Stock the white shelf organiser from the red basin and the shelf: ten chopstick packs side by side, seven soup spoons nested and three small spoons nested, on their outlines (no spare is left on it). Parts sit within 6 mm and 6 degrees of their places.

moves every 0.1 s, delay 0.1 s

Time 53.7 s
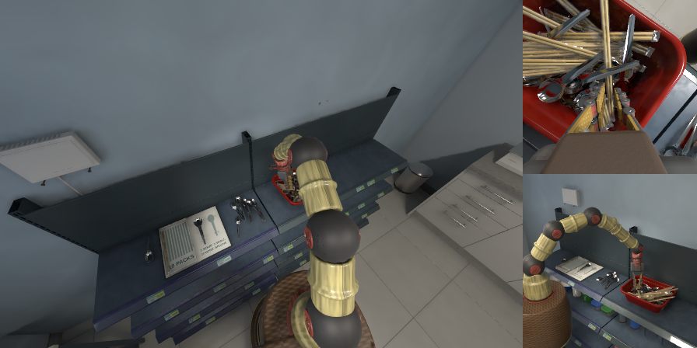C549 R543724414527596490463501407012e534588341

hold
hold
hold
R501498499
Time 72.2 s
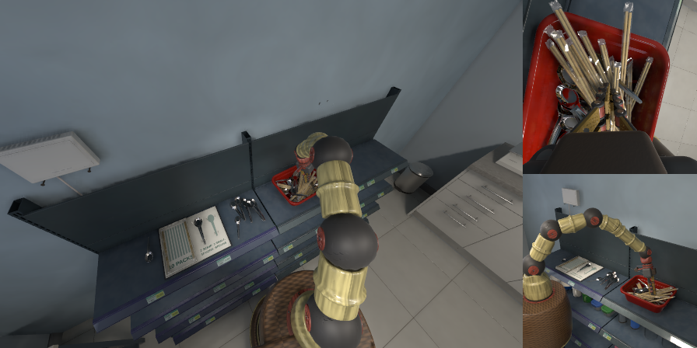C549 R574717425530595508572483432000e549585337

hold
hold
hold
hold
R499498498
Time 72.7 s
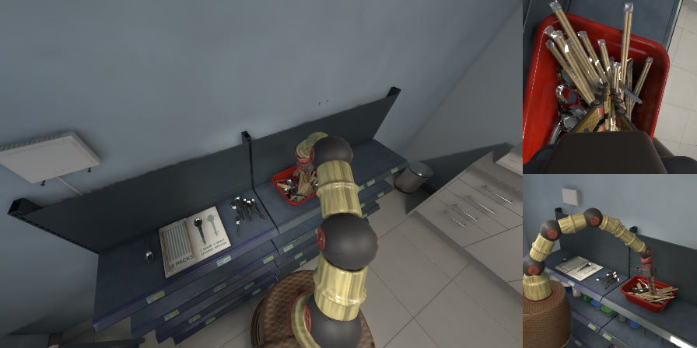C549 R574717425530595508572483432007e549585337

hold
hold
R498494499
R495486498
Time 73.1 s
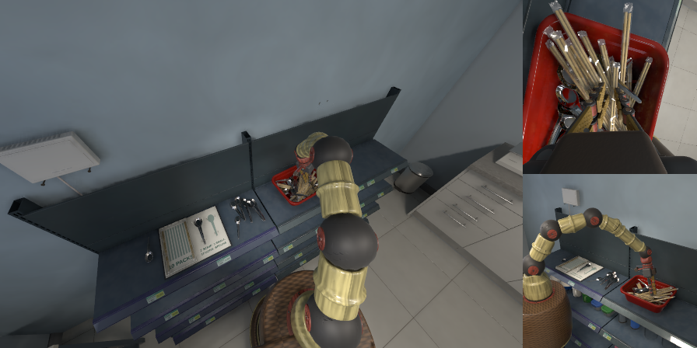C549 R573716425530595508572483432019e549585337

R493477497
R491471496
R491470496
R493476496
